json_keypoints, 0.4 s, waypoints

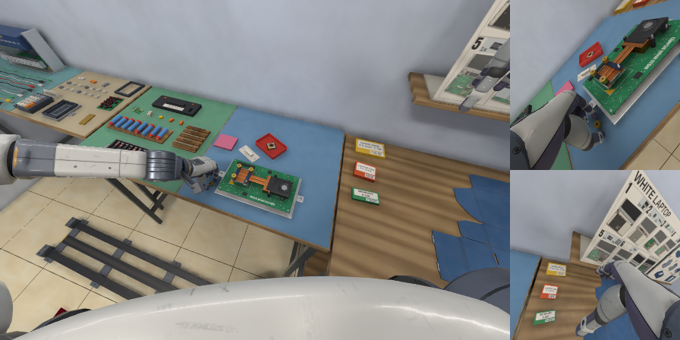R 410 -450 367, 0 0 -100, 62 -79 0, 96, tips 15 -12 123, 21 106 124, 4 106 125, -13 107 122, -28 104 102. L 479 117 16, 0 0 -100, -75 66 0, 13, tips 15 -27 125, 15 -67 126, 6 -43 74, -10 -40 66, -22 -39 60. Base. Head -5 54. Camera 123 -6 563, 59 -5 -81, -9 -100 0
{"right": {"points": [409.9, -449.7, 486.9, 374.2, -403.9, 366.9, 445.9, -495.1, 366.9], "thumb": [15.0, -12.0, 123.1], "index": [21.1, 105.6, 124.2], "middle": [4.0, 106.3, 125.3], "ring": [-12.5, 106.7, 121.6], "little": [-28.1, 104.4, 102.2]}, "left": {"points": [478.8, 116.2, 135.8, 466.7, 127.4, 15.8, 491.6, 105.7, 15.8], "thumb": [14.8, -26.9, 124.6], "index": [15.0, -66.7, 125.6], "middle": [6.4, -43.2, 74.2], "ring": [-9.9, -40.1, 65.9], "little": [-21.6, -38.8, 59.5]}, "base": [0.0, 0.0, 0.000], "head": [-0.089, 0.941]}

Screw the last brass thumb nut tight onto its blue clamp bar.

{"right": {"points": [409.9, -449.9, 486.8, 374.2, -404.1, 366.8, 445.8, -495.3, 366.7]}, "left": {"points": [479.1, 116.1, 134.1, 470.4, 124.3, 14.1, 488.6, 108.5, 14.1], "thumb": [14.8, -32.9, 124.6], "index": [15.0, -60.4, 125.5], "middle": [6.3, -43.3, 73.6], "ring": [-9.9, -40.2, 66.1], "little": [-21.1, -39.7, 58.9]}, "base": [0.0, -0.1, 0.000]}
